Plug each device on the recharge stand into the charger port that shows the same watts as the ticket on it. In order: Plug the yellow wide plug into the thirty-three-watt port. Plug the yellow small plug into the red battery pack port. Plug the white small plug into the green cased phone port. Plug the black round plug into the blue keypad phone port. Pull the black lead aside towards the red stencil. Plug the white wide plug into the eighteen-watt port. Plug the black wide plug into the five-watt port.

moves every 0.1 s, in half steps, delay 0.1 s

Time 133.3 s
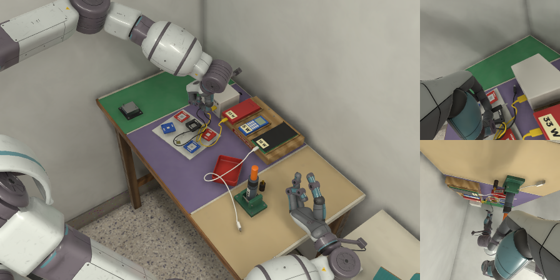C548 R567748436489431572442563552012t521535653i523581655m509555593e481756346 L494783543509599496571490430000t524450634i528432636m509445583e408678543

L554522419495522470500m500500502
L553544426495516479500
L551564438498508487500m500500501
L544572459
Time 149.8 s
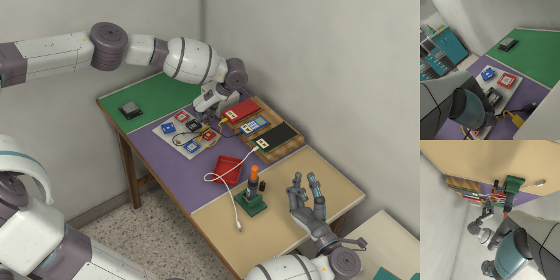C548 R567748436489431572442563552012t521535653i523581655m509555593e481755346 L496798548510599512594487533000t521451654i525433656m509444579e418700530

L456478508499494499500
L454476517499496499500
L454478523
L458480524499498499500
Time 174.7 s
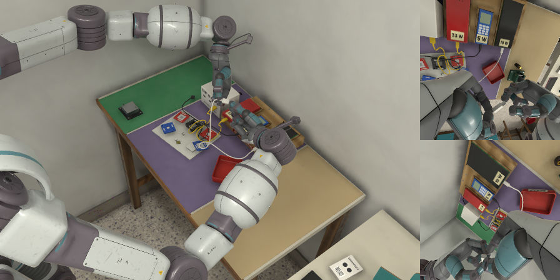C548 R520746506442474577497595530000t522544651i524572653m508554590e481756369 L506744515482507402496400494000t524452634i528435636m509445578e404694543

R484494523t500494502i499506502m500500502
R482494525504502501500
R488494516
hold
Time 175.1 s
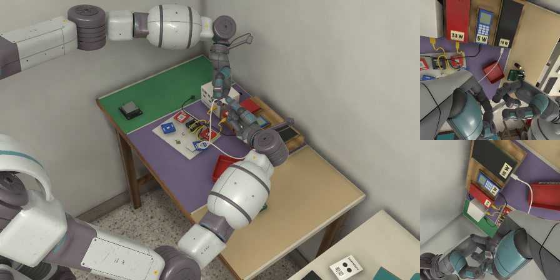C548 R516745511444468576496593536007t522538653i523578655m508554592e477760371 L507744515482507402496400494000t524452634i528435636m509445578e404694543

hold
hold
Rt500503500i500498500
Rt500506500i501494500
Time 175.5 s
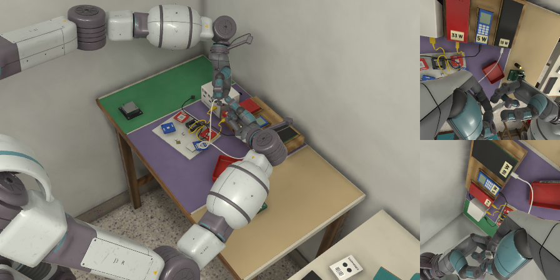C548 R516745511444468576496593536008t522538653i523578655m508554593e476760371 L507744515482507402496400494000t524452634i528435636m509445578e404694543

Rt500506500
Rt500505500i501494500
Rt500505500i501494500
Rt499505500i500494500
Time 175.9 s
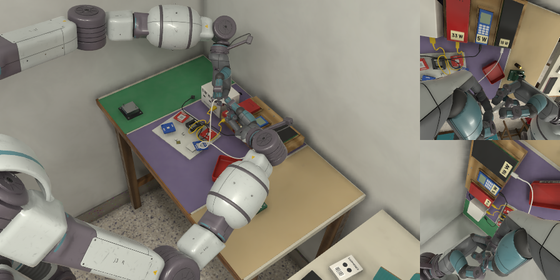C548 R516745511444468576496593536000t522544654i524572655m508554593e476760371 L506745515482507402496400494000t524452634i528435636m509445578e404694543

Rt500503499i500496499
Rt501510496i502489496m500500497
Rt502517493i503483492m500499496
Rt502519493i503482492m500500496
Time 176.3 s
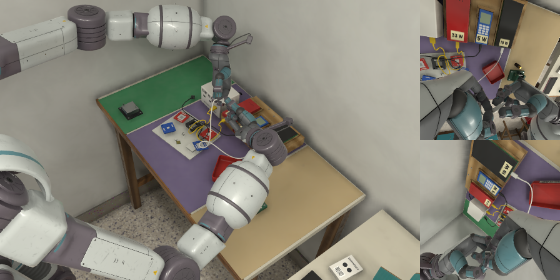C548 R516745511444468576496593536000t521546653i525569655m508554591e476760371 L506745515482507402496400494000t524452634i528435636m509445578e404694543

Ri503482493m500500496
Rt503518494m500500496
Rm500500496
Rm500500496
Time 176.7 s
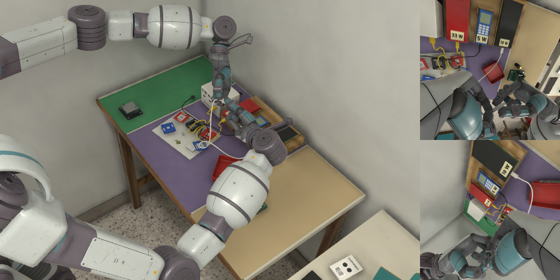C548 R516745511444468576496593536000t521547653i524569655m509554585e476760371 L507745515482507402496400494000t524452634i528435636m509445578e404694543

hold
Rm500500496 L501500501503500500500t501494497i501506497
L501498501517500500500t501495497i501505497
L500496500530500501500t501496498i501504498m500500501
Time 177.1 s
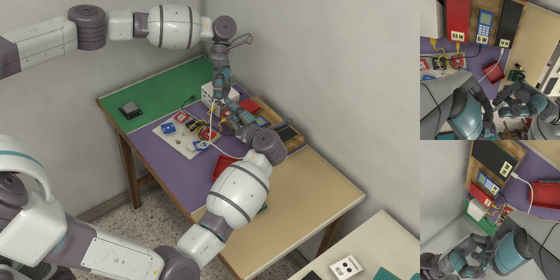C548 R516745511444468576496593536000t521547653i524569655m509554581e476761371 L507745515482509402496400492000t524452634i528435636m509445578e404694543

Rm500501498 L499492499537502499500m500500503e489446517
L500494497537502499500
L500494497538502498500t500497498i500503498m500501503
L500498497540500499500m500501503
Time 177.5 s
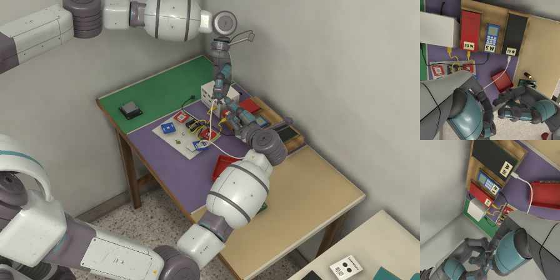C548 R516745511444468576496593536000t521547653i524569655m509555578e476760371 L507745515481533408496406467000t524452634i528435636m509445581e402685546

L500496497538500498500
L500494497538500498500m500500502
L500494497537500499500
L500496497538498498500m500500501
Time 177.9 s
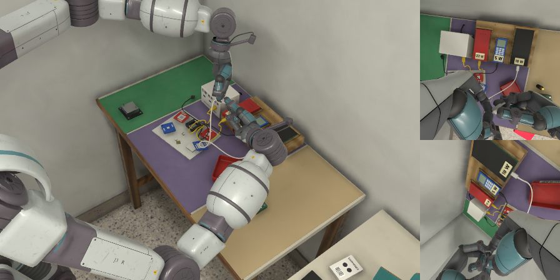C548 R516745511444468576496593536000t521547653i524569655m509555578e476760371 L507745515482560422495421439000t524452634i528434636m509446584e401673548

L500498497538498498500
L498496496538498498500m500500501
L500496494537498496500
L500498494537498496500
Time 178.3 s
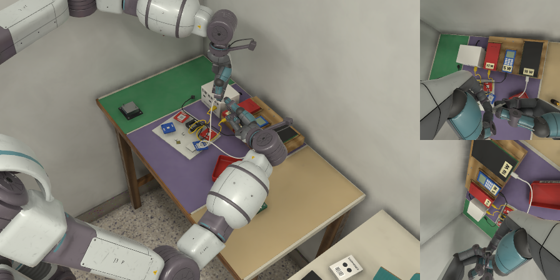C548 R516745511444468576496593536000t521547653i524569655m509555578e476760371 L507745516484577439494437422000t524452634i528434636m509446585e401666547

L500498494538498495500e515456487
L500498494538498495500
L500498494537498493500
L498500496537498493500
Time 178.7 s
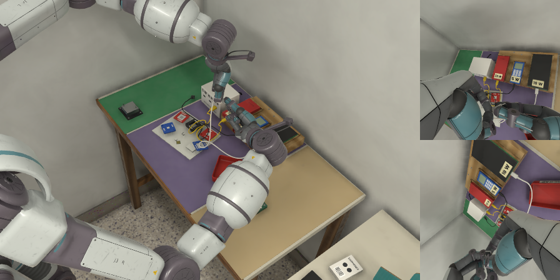C548 R516745511444468576496593536000t521547653i524569655m509555578e476760371 L507745516489593465494464407000t524452633i528434636m509446585e405656544

L498500496537502493500
L498500496535504492500
L500500494535504492500
L500500494535504492500
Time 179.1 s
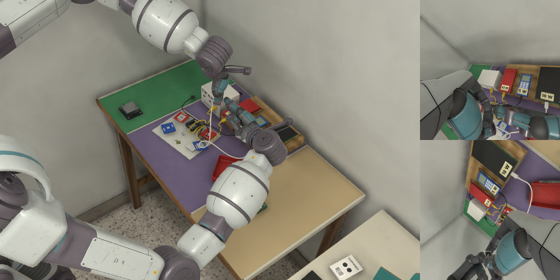C548 R516745511444468576496593536000t521547653i524569655m509555578e476761371 L507745516494599487491486401000t524452633i528434636m509446585e408652542

L500502497535504492500
L498502496535506492500
L498502496537506493500
Rt504518494 L498502496534504493500
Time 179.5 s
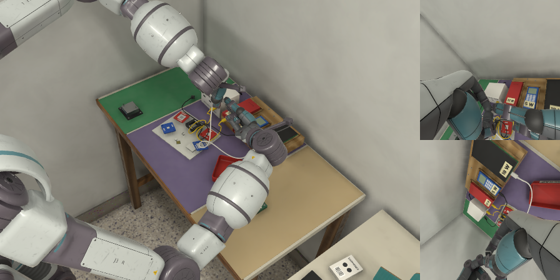C548 R516745511444468576496593536000t521547653i524569655m509555578e476760371 L507745516501599516487516402000t524452633i527434636m509446585e415647535

L500500497521502495500
hold
hold
hold
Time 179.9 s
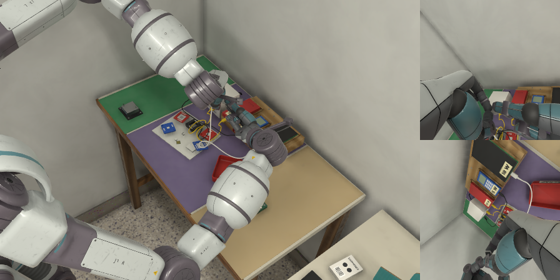C548 R516745511444468576496593536000t521547653i524569655m509555578e476760371 L507745516503597525486525404000t524452633i527434636m509446585e417646532

hold
hold
Lt501496498i501505497
Lt501494497i501507496m500500498
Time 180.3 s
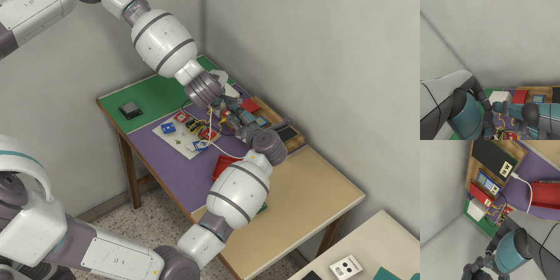C548 R516745511444468576496593536000t521547653i524569655m509555578e476760371 L507745516503597525486525404000t524452633i527434636m509446585e417646532

Lt501493497m500500497
Lm500500496
Lm500500497
Lm500499497
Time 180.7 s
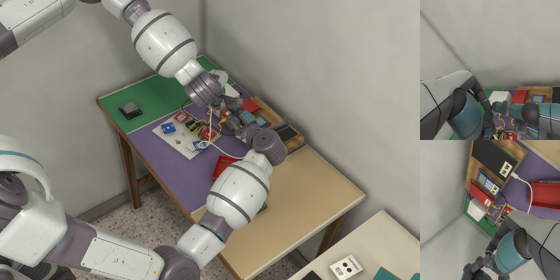C548 R516745511444468576496593536000t521547653i524569655m509555578e476760371 L507745517503597525486525404000t524451633i528434636m509446582e417646532

Rt504514496i503485495
Rt501505498i501494498
Rt500499500i499500500 Lm500499499
hold
Ri500501500
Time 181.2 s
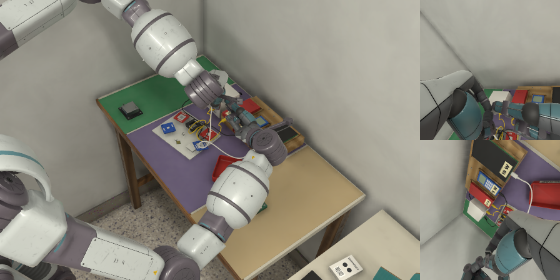C548 R516745511444468576496593536000t521546653i524570655m509555578e476760371 L507745516503597525486525404000t524451633i527434636m509444579e417646532

Rt500499500
Rt500497500i500502499
Rt500493500i499506499m500500502
Rt500491500i498511499m500496505
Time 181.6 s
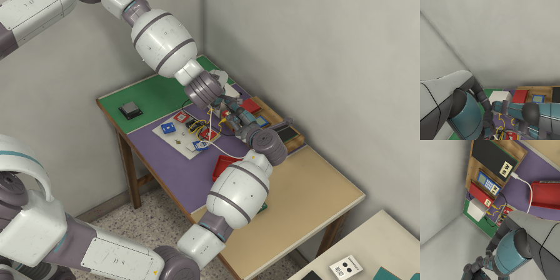C548 R516745511444468576496593536001t521543653i524573655m509555578e476760371 L507745516503597525486525404000t524451633i527434636m509444579e417646532

Ri498511499m500499509
Ri499505500m500500505
Ri500500501m500500503
Rm500500503
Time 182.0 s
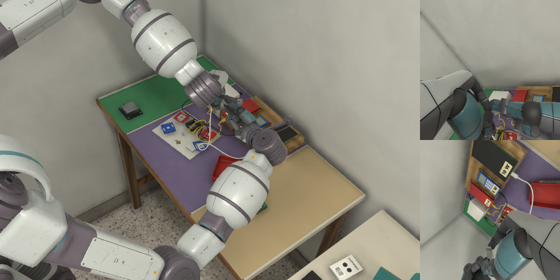C548 R516745511444468576496593536013t521536653i523584654m509554586e476760371 L507745516503597525486525404000t524451633i528434636m509444579e417646532

Ri500497500
Ri500498500m500500503
Rm500500503
Rm500500503
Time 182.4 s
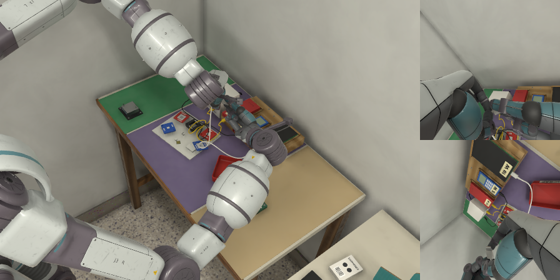C548 R516745511444468576496593536012t521535653i523582655m509553590e476760371 L507745516503597525486525404000t524451633i528434636m509444579e417646532

Rm500501502
R507502493m500501502
R518510478
R523516464494500503500
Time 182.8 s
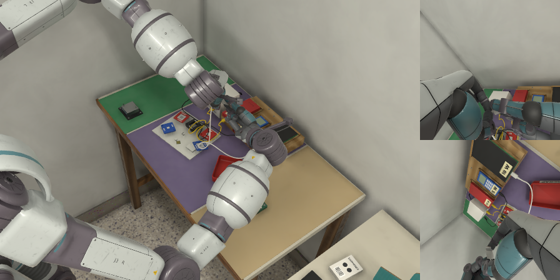C548 R516745511444468576496593536012t521535653i523581655m509554592e476760371 L507745517503597525486525404000t524451633i528434636m509444579e417646532

R517520458488502510500
R506518462481502515500 L496500510499498501500
R488516472475502520500 L484500532496494502500
R480512481471504522500e505496480 L470500557492486500500
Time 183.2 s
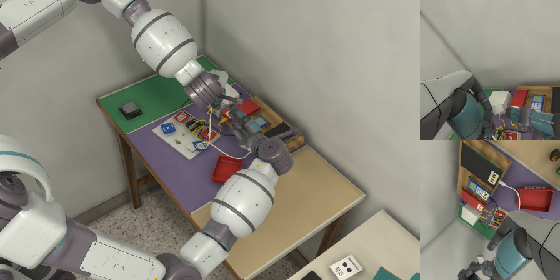C548 R520749503447471579491595528012t521535653i523581655m509554593e478760365 L507745517503597524487525404000t524451633i528434636m509444579e417646533

R476512488471504522500 L457498580486478498500
R476512488471502522500 L449500595482472499500
R477512486471502525500 L448500599480468498500e431504550
R477510486471502525500 L452508595480466498500
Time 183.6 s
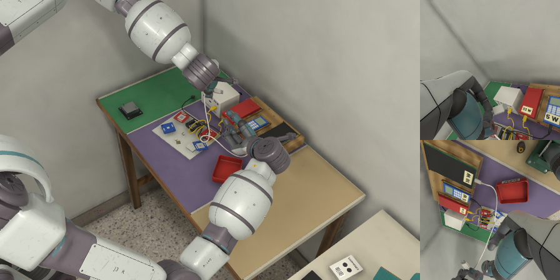C548 R516752500453480586475596509012t521535653i523581655m509554593e479759361 L498745532500599516501516401000t524451633i528434636m509444579e406647542

R478510485471502522500 L456518588479466496500
R478512485471502522500 L458540576480468495500
R478510485470504523500 L465558566481468493500
R478508488472502523500 L472572553483468492500
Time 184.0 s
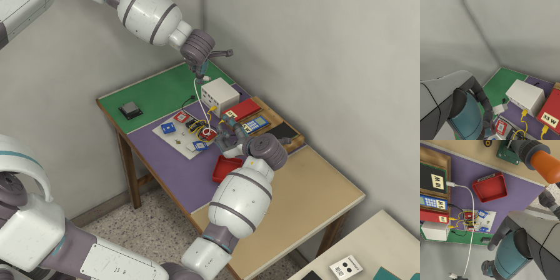C548 R511755496458491590459590489012t521535653i523581655m509554593e481756358 L489750549501600500525500403000t524451633i528434636m509444579e393652551

R480510489474502522500 L477584539483468492500t501493497i502508496
R483510489476502519500 L484592529483468489500t501492496i502509495
R487506490481500515500 L488596522484466488500t501491495i502510494e489560509
R491504495489500509500 L489602517484466488500t501489495i502511493e493562504
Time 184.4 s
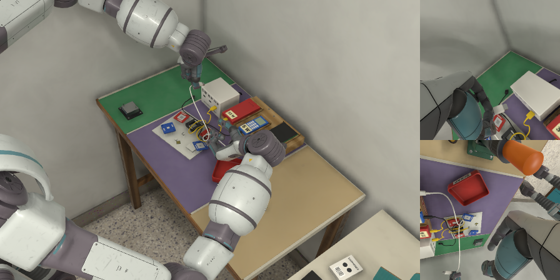C548 R506758494462504592443578473012t521535653i523581655m509554593e483754358 L484769559510599487550484415000t525451633i528434636m509444579e388668555

L492606517485468486500t501488494i502512492e492566503
L496602518485472486500t501487493i501513491
L503592520490476488500
L512574519493482490500
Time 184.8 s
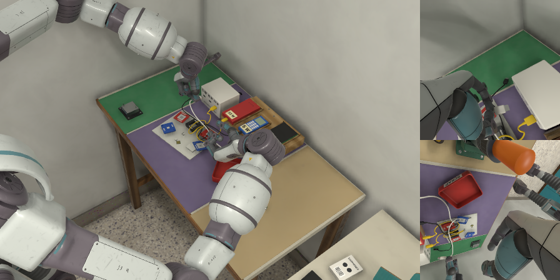C548 R506758493462506592441575470012t521535653i523581655m509554593e483754358 L483789562521596481564471428000t526451634i531435636m509444579e387678555

L519552518
R501500499 L520530514
hold
L501504501t500489494i500512493
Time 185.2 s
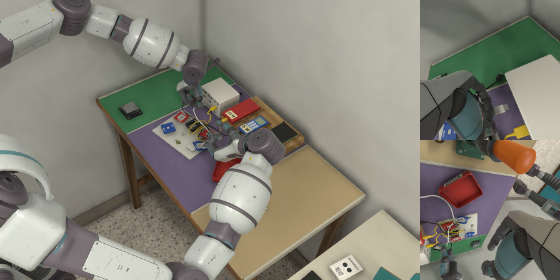C548 R506758493461506592441575470012t521535653i523581655m509554593e483754358 L487801566527594479568466435000t526451634i530434636m509444579e390687552

Lt500492496i500509495
Lt499494497i498507496
R500500500499500501500
hold
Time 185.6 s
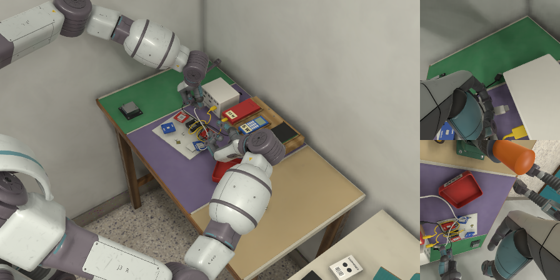C548 R506758493461506592441575470012t521535653i523581655m509554593e483754358 L486801566527594480568466435000t525451634i529434637m509444579e390687552

hold
L501498499506500500500
L501498499513502498500
L504498498518502498500
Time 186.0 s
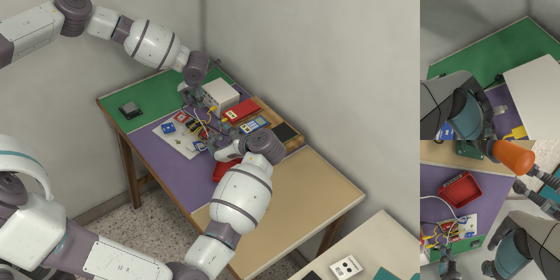C548 R506758493461506592441575470012t521535653i523581655m509554593e484754358 L486801566527594481568467434000t524451634i527434637m509444579e390687552

R500500500 L504500498520502499500
L503502497521504501500
L503500497521504501500
L503500497520502499500
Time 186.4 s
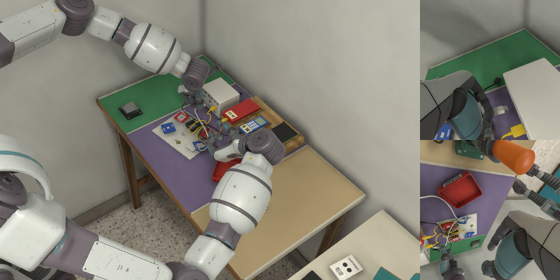C548 R506758493461506592441575470012t521535653i523581655m509554593e484754358 L487801566527596494566476429000t524451634i527434637m509444579e393686551

L503500500520502499500
L501500499520504499500
L503500497521504498500
L503500497523502499500
